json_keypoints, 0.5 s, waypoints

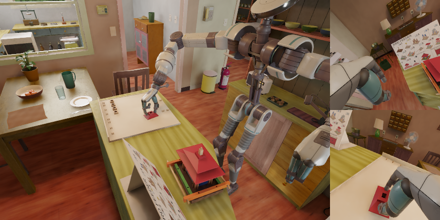R 664 -263 40, -1 26 -97, 100 5 1, 28, tips 22 24 153, 22 91 154, 8 54 92. L 580 632 347, 0 0 -100, -98 -20 0, 15, tips 21 -33 153, 23 -83 155, 8 -54 93. Base. Camera 1108 766 822, -40 -72 -56, -88 47 2
{"right": {"points": [664.2, -294.2, 155.9, 639.6, -264.6, 39.7, 687.5, -262.0, 40.1], "thumb": [21.5, 24.4, 153.5], "index": [21.9, 91.3, 154.5], "middle": [8.3, 54.3, 92.4]}, "left": {"points": [579.6, 632.6, 467.3, 562.8, 628.9, 347.2, 597.1, 635.9, 347.4], "thumb": [21.4, -33.0, 153.3], "index": [23.1, -82.9, 155.0], "middle": [8.2, -53.9, 93.1]}, "base": [0.0, 0.0, 0.000]}

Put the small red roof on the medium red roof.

{"right": {"points": [663.8, -294.4, 156.6, 643.2, -264.5, 40.4, 683.4, -262.4, 40.8], "thumb": [21.5, 30.4, 153.5], "index": [22.9, 87.3, 154.5], "middle": [8.3, 54.5, 92.7]}, "left": {"points": [579.1, 632.8, 467.4, 562.7, 629.1, 347.3, 596.5, 636.0, 347.4], "thumb": [21.3, -33.4, 153.3], "index": [22.8, -81.9, 154.9], "middle": [8.1, -54.0, 93.3]}, "base": [-0.1, 0.1, 0.000]}
